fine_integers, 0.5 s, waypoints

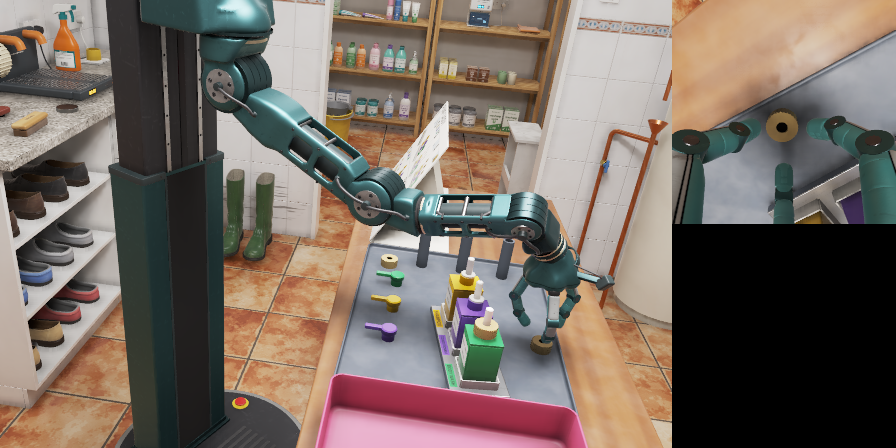R 697 157 59, 9 4 -100, -54 -84 -8, 49, tips 0 -33 153, 29 17 152, -28 16 152. Base. Camera 885 -862 692, -49 76 -44, 82 57 7
69705,15732,5872,-29535,8759,-1134,4940,0,-3320,15278,2864,1654,15247,-2835,1636,15223,0,0,0

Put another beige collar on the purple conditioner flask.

69647,15800,2298,-29649,8644,-1131,4901,0,-3323,15283,2830,1645,15239,-2835,1606,15216,0,0,2
